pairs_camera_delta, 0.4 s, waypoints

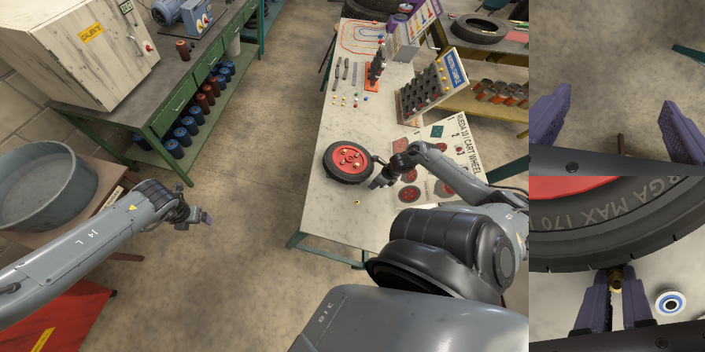R 544 48 883, 0 47 88, 75 -58 31, 16. L -257 170 655, 3 45 89, 100 -3 -1, 94. Base. Camera 818, 0 -47 -88

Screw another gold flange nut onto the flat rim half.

R: position x=-15 y=-66 z=-64 rotation rx=+0.1 ry=-2.9 rz=-5.4 grip=-16 | L: position x=+0 y=+0 z=+0 | base forward=+0 left=+0 turn_left=+0.0
